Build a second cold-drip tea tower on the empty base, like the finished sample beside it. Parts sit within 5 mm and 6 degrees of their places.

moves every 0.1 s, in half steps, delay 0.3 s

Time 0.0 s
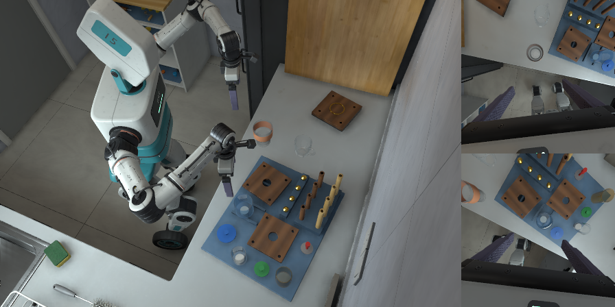C558 R473795407500600500494500400128e418740358 L480778491500600500494500400128e450724559

hold
R500494500 L500494500
R500480500e500482500 L500480500e500482500
R500464500e500464500 L500464500e500464500
R500454500e500456500 L500454500e500454500
R500452500e500454500 L500452500e498454498
R500454500e500456500 L500454500e498456498
R500464500e500462500 L500464500e502462500
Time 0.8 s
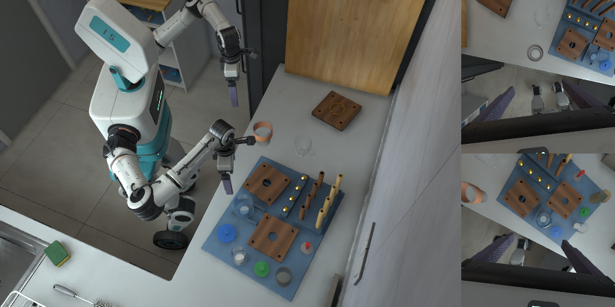C558 R473789407500600500494500400128e418736358 L480772491500600500494500400128e450720559

R500480500e500472498 L500480500e504472503
hold
hold
hold
hold
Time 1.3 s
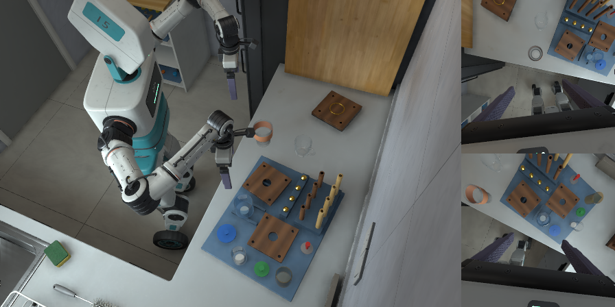C558 R473780407500600500494500400128e418725358 L480763491500600500494500400128e450709559

hold
B503500495
B511500482
B521499466
R503502496 L505502497 B530499451
L503502494 B537498441
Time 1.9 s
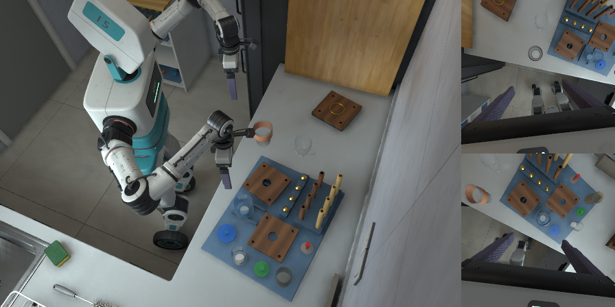C558 R473780406500600500494500400128e417725357 L480763491500600500494500400128e451709558

B541498435
B540498435
B537498439
R498500500 B531498449
B523499462
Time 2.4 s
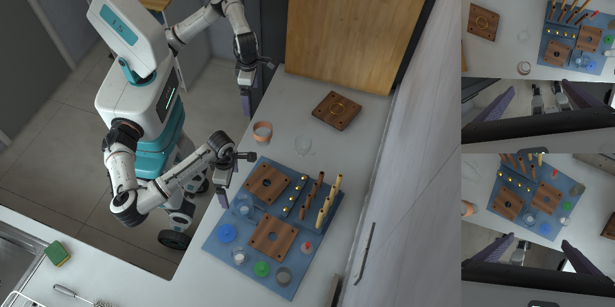C558 R474780386500600500475500403128e410725348 L497763467500600500475500403128e480709539

B513499479
R499498504 L499498504 B503500491
L499498506 B499500489
B499500476
L498500498 B500500461
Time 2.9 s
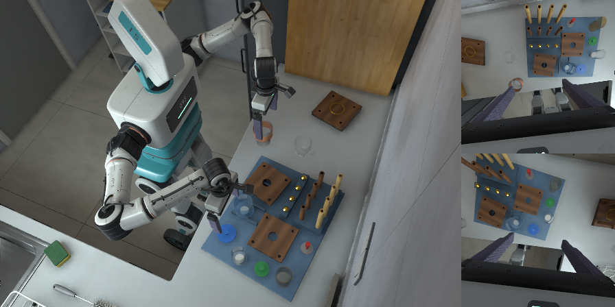C558 R471780367500600500459500409128e401725341 L507763443500600500459500409128e503709517

R499502496 L499500494 B500500449
B500500440
B500500433
B500500428
R498500500 B501500427
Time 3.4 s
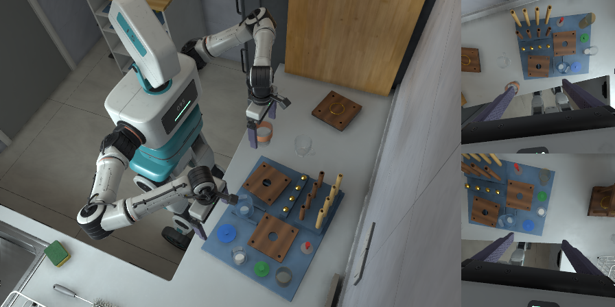C558 R458780360500600500449500414128e386725342 L503763432500600500449500414128e507709506

R498500500 B501500428
L500500500 B500500432
B499500439
B500500449
B500500461
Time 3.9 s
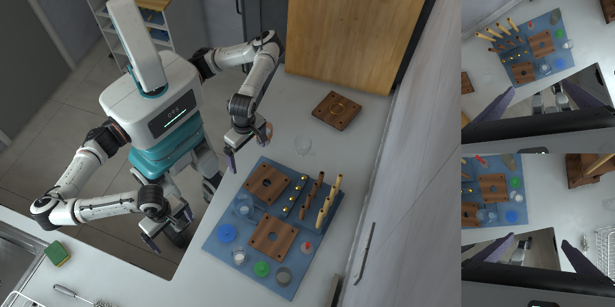C558 R425780349500600500428500431128e351725351 L488763406500600500428500431128e512709476

R504500501 B500500474
B500500487
R504500501 L504500503
hold
hold
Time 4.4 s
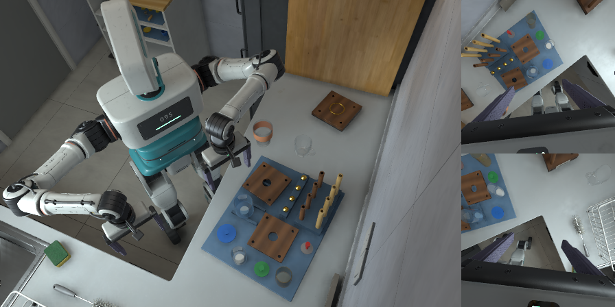C558 R403780347500600500417500445128e330725361 L474763391500600500417500445128e510709456

L498500500
hold
hold
hold
L507512493498500500500
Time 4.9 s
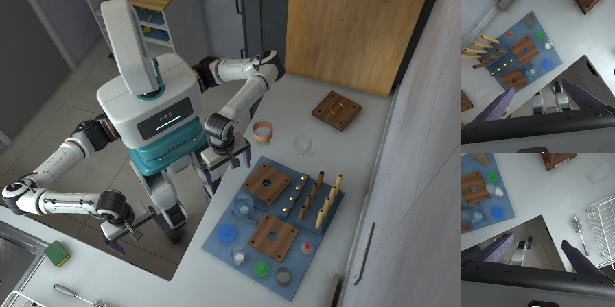C558 R403780347500600500416500445128e330725362 L474763391500600500416500445128e511709456

L515526482496502497460
L525546470493504495460
L533562459489504494460
L540572452487504492500
L543576446483506489477
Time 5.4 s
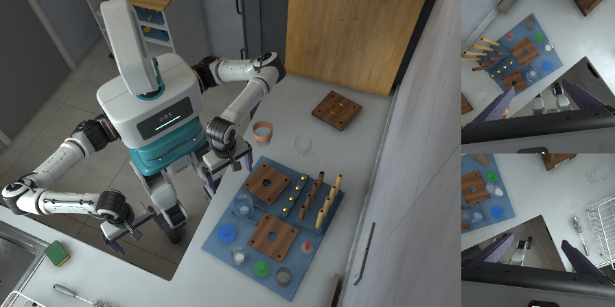C558 R403780347500600500416500445128e330725362 L476767389501600498416500446128e511710455

L541576444480508489500e513530494
L541576444478508488500e514528498
L543576444476508488500
L543576444476508488500
L543576444476508488500
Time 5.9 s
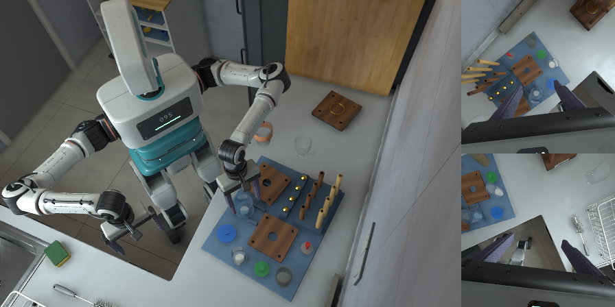C558 R403780347500600500416500445128e330725362 L487787374509598483413500451084e515719453

L541576444476508488500
L541574444476508488500
L541572444475508490500
L542574442477508490500
L541574444479506491500
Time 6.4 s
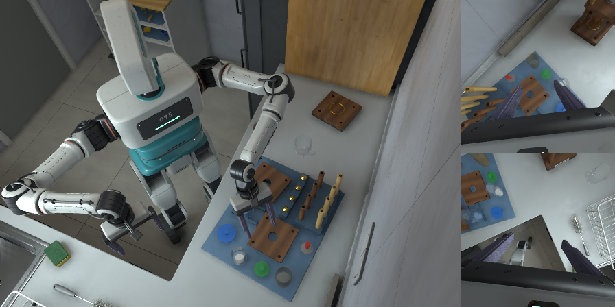C558 R403780347500600500416500445128e330725362 L499809359518591461409500458084e519730451

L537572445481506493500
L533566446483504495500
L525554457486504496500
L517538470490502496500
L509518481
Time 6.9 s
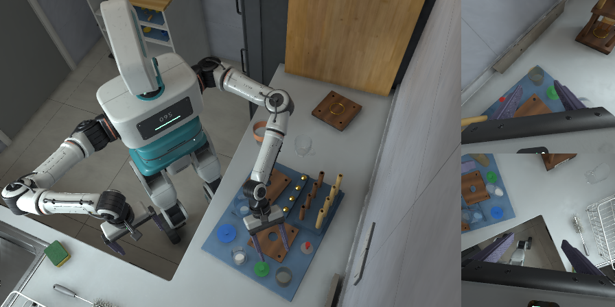C558 R403780347500600500416500445128e330725362 L510829344521580444407500464084e519745448

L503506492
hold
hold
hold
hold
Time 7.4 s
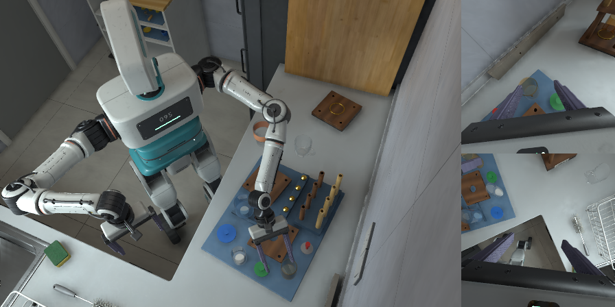C558 R403780347500600500416500445128e330725362 L513836338522577440406500465084e516753445

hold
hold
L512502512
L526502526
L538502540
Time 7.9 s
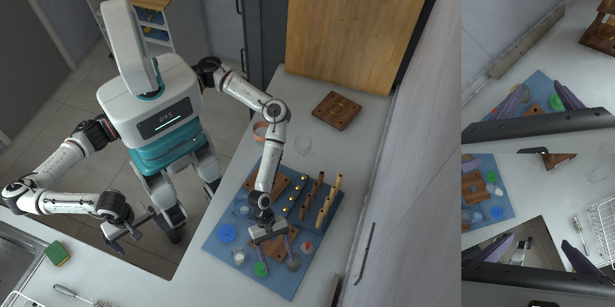C558 R403780347500600500416500445128e330725362 L513836338522577440406500465084e516753445

Re500502500 L543504547e530488539
L536514530
L526524504
L520542479
L518552462
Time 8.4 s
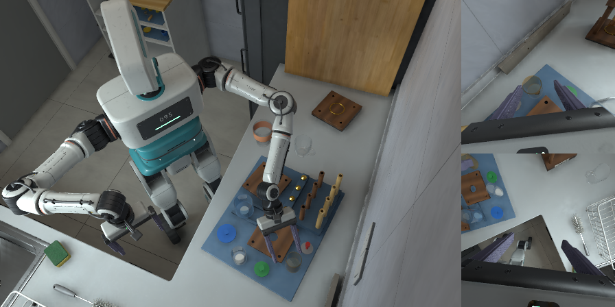C558 R403780347500600500416500445128e330725362 L521837347522576440406500465084e522751452

L512548463
L508534473500500498500
L506516485
hold
L500500500
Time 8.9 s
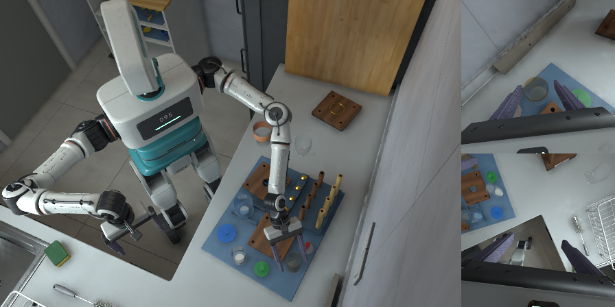C558 R403780347500600500416500445128e330725362 L526848341522577440406500465084e518758447

L498500500500500500470
hold
L500500500
hold
hold
hold
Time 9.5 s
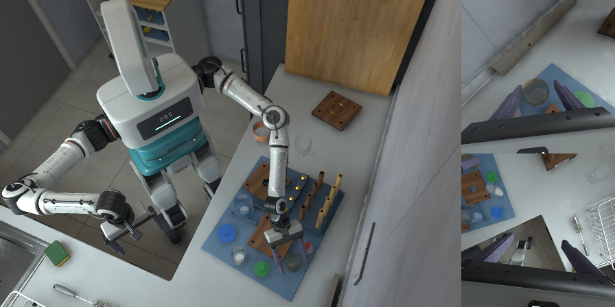C558 R403780347500600500416500445128e330725362 L526849339522577440406500465084e516760445

L498498500
L498488500500500500494
L500474500
L502458500
L502450500
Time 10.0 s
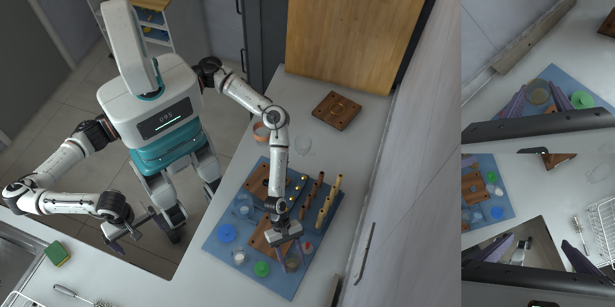C558 R403780347500600500416500445128e330725362 L526849340522577440406500465059e516760445

L500456500
L498468500
L500482500
hold
hold
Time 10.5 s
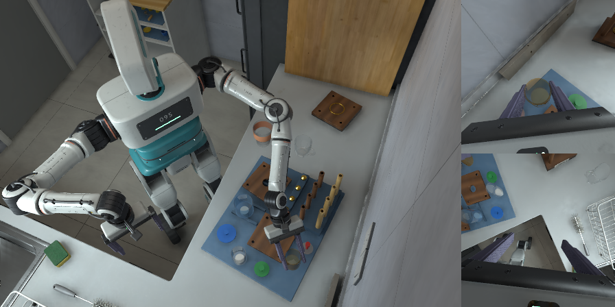C558 R403780347500600500416500445128e330725362 L526838339523577440406501465059e518754447

hold
L504488513500498500500
L510474528500494500500
L515454545500492500500
L519442562500488500500
L523434574500486502500
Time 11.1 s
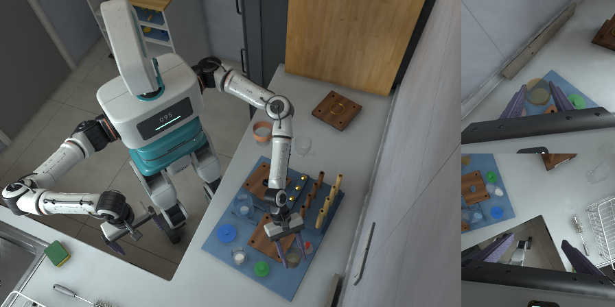C558 R403780347500600500416500445128e330725362 L527835341523577440407501464059e519752448

L526434581502484502500
L529438586502482500500
L531446588502480500500
L534456594502478500500e520472578
L535466599500478500500e516478579
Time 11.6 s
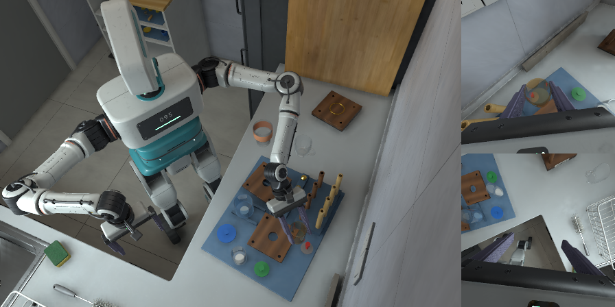C558 R403780347500600500416500445128e330725362 L533819360530577443412500453059e529741464

L539476601500476500500
L540486604502476500500
L542494604502476500500
L542500604502474500500
L542502604502474500500
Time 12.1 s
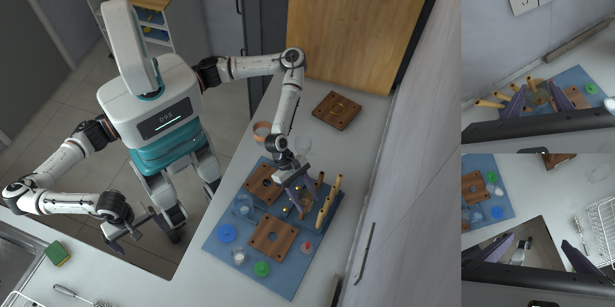C558 R403780347500600500416500445128e330725362 L542809386541576451423500436059e534735486

L542506604502474500500
L542508604500474500500
L542508604500474500500
L542508604502472500500
L542508604502472500500
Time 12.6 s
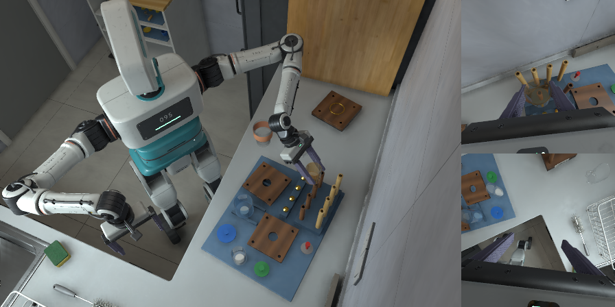C558 R403780347500600500416500445128e330725362 L554809415551577462441500420059e534740510

L543508602500474498500
L542510604500474498500
L540510604500476500500
L541510602502476500500
L541510602502476500500
